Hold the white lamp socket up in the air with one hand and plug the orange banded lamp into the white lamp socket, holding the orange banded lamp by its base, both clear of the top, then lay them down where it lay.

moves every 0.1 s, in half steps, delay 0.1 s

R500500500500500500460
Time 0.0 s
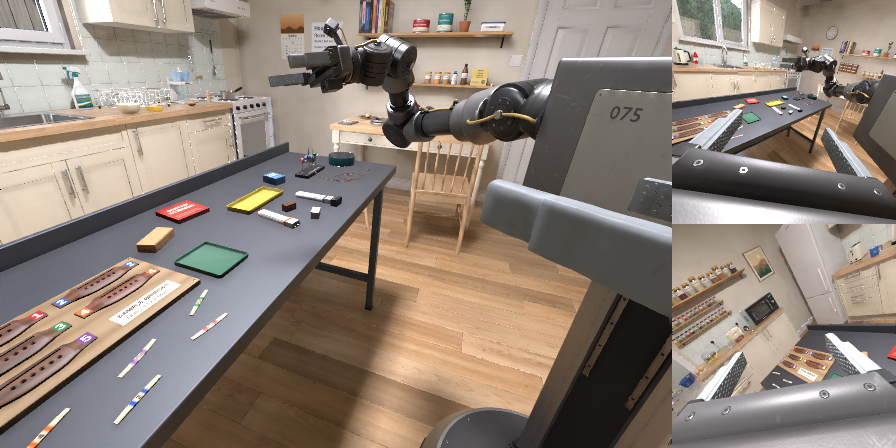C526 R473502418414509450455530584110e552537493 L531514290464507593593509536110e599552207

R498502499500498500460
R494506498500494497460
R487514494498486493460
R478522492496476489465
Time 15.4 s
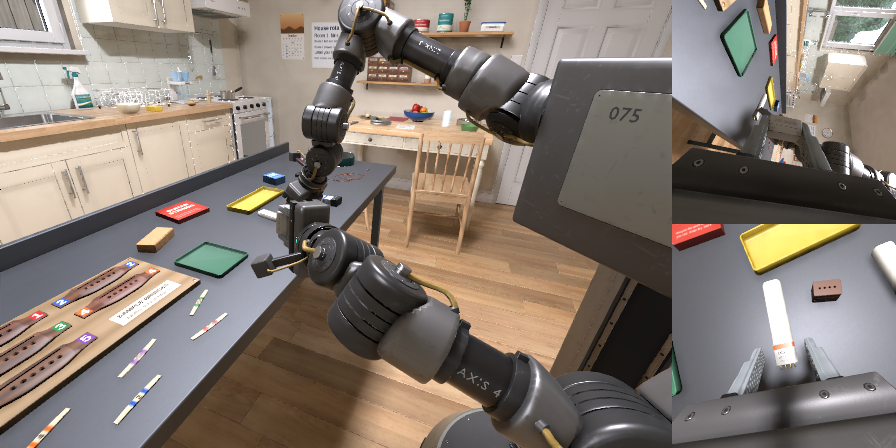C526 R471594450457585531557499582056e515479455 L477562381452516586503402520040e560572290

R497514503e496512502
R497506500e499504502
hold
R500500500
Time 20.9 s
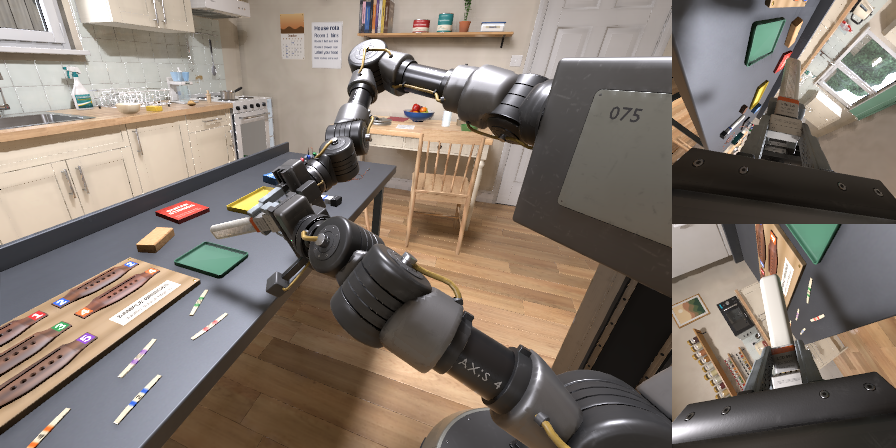C526 R465563380431539439543590509031e523499474 L473560379444518581457410490040e560571290

R518494491
hold
hold
R507498495
R498502499
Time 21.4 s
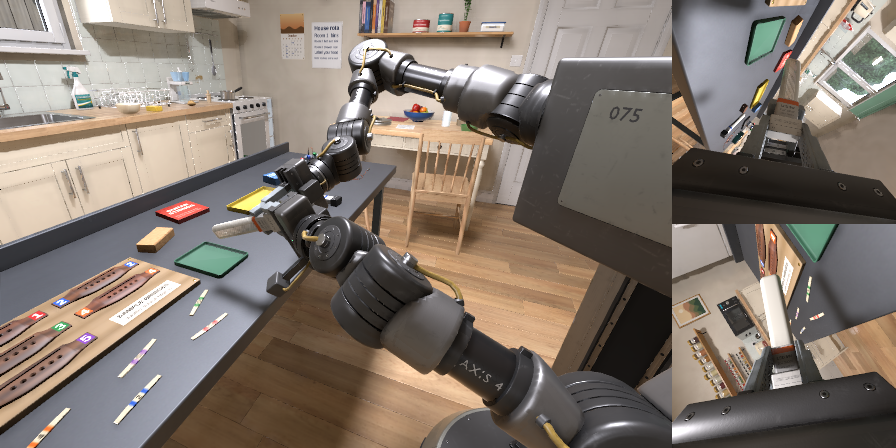C526 R466563379431539439543590509031e523499475 L473560379444518581457410490040e560571290

R492504501
R486506504
hold
hold
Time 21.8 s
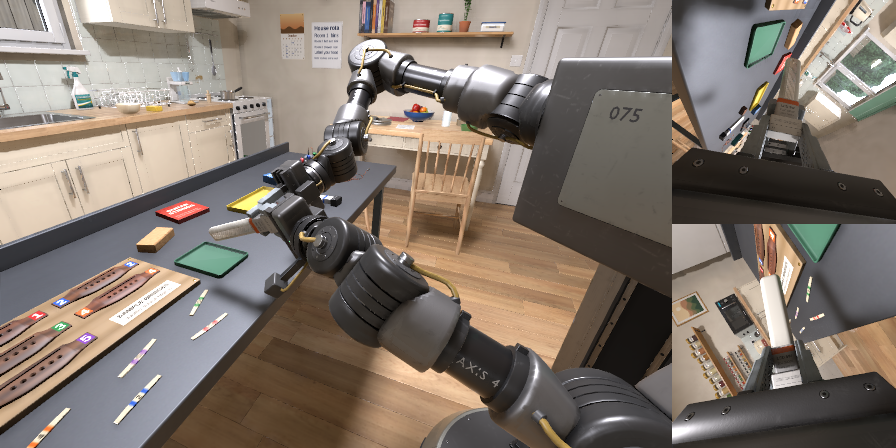C526 R465564380433539437543590510031e523499474 L472561379443518580457410490040e560571290

R496500502500502500500
hold
hold
R499500502
R503498500 L506498499500500500518
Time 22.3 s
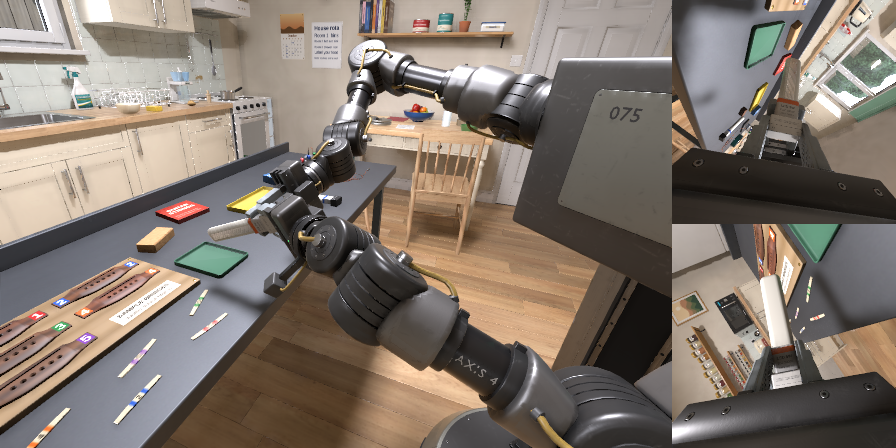C526 R464564380433539437543590509031e523499474 L471561379443519580457410490040e560571291

R503498500
L501498498
hold
hold
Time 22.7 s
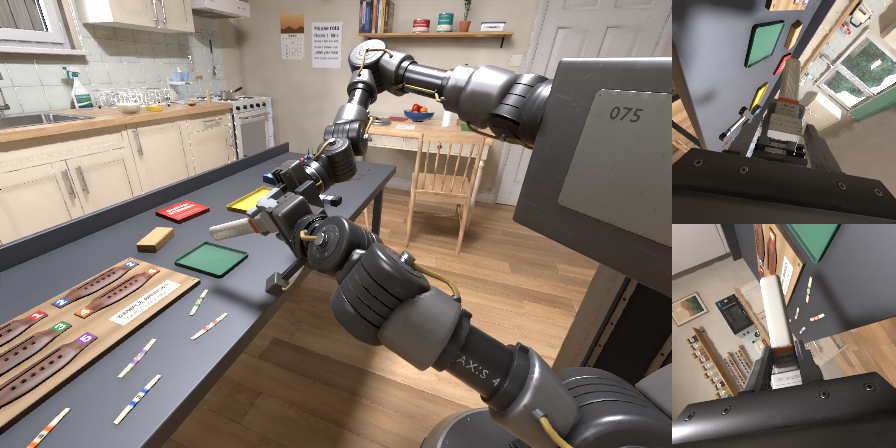C526 R465564380433539437543590509031e523499475 L472560379443519580457410490058e560571290

L505498494
R502498501 L511496486
R504502508504498501500 L520494472
R505506519512496502500 L529492462
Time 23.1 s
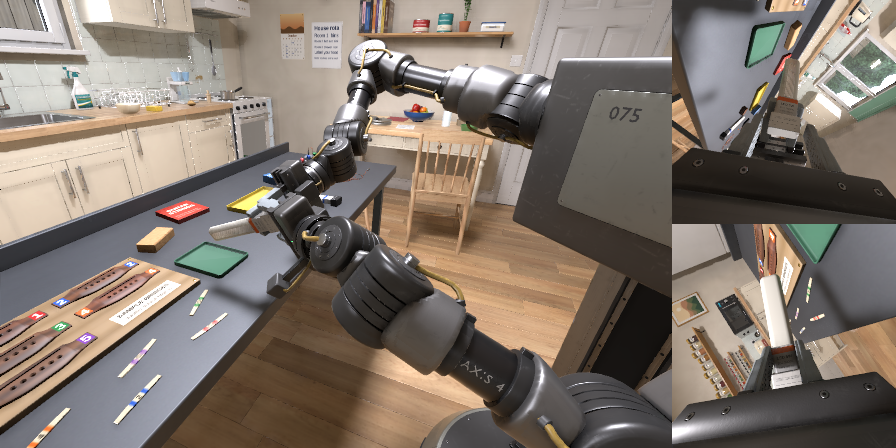C526 R465564380433539437543590510031e523499475 L473560377443519580457410490058e560571289

R508510538519490502500 L533490457
R510514554526486503500 L531490458
R512516567532484505500 L524492468
R513518573535484505500 L516496480
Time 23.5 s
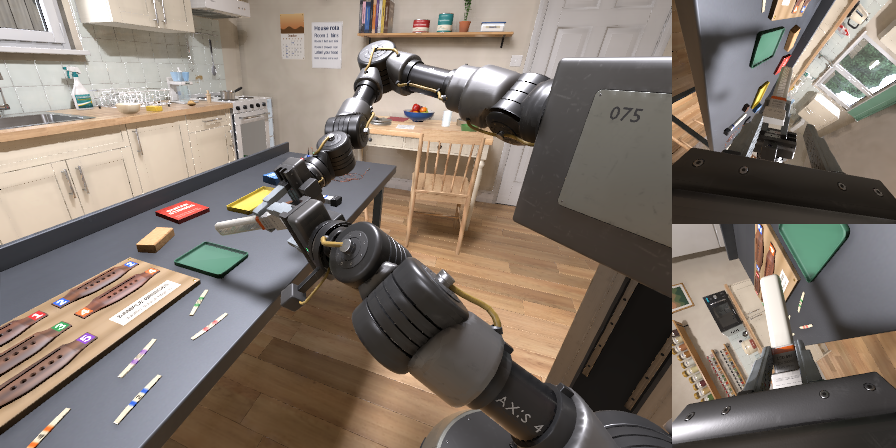C526 R466566388437547438540588526031e529499480 L479558369442519580457410490058e563575282

R513520573535482505500
R511520571535482505500e549512532
R511520571535482505500e539492522
R511520571535482505500e526458509
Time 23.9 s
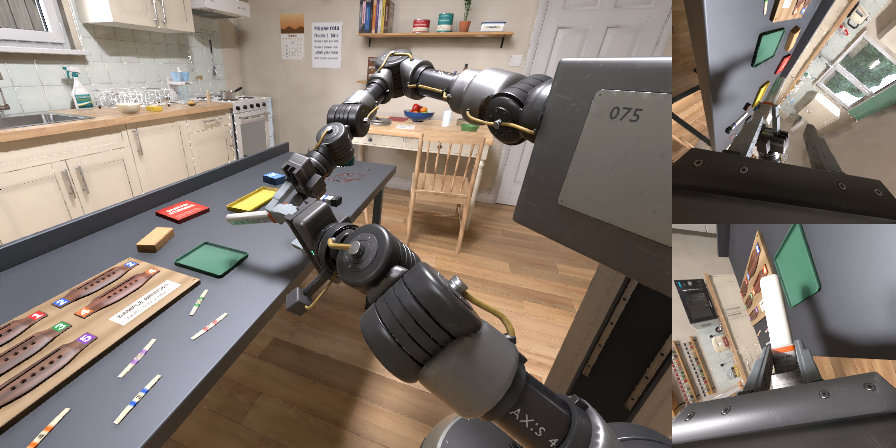C526 R469570403442558443532580550031e541502489 L481558367443519580457410490058e564576280

R512518574536482503500 L500498497
R512518577537484505500
R512518577536484506500
R512518577535482505500
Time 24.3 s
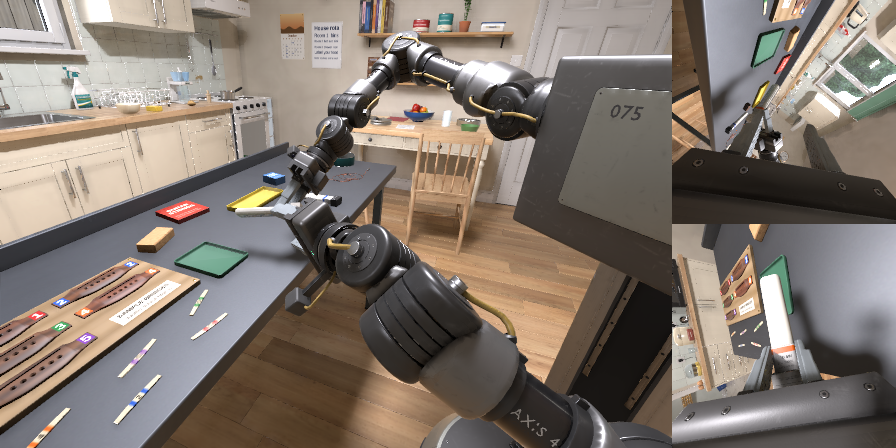C526 R471574418446570452522566572031e545492489 L480558367443519580457410490058e564576280

R512518574535482505500
R510518576535482505500
R512518574535482505500
R512516574535482505500
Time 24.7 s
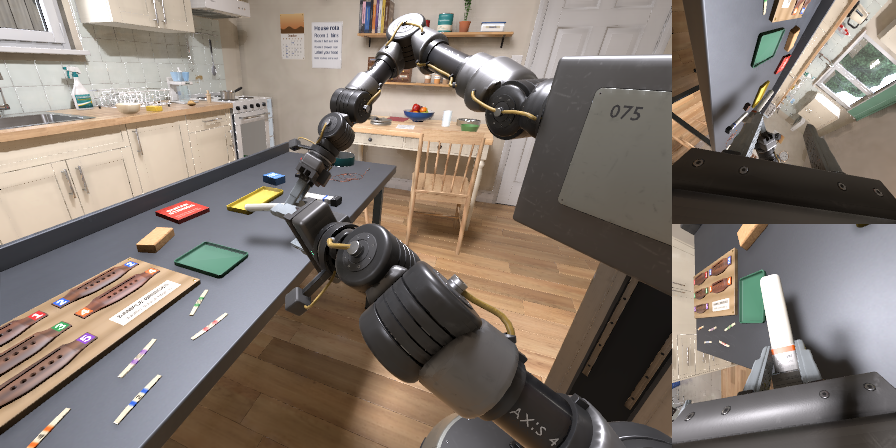C526 R474578433449578463509547588031e547483487 L480558367443519580457410490058e564576280

R512518574535484505500
R510520576535484505500
R510524576535484505500e496484489
R509528574535482505500
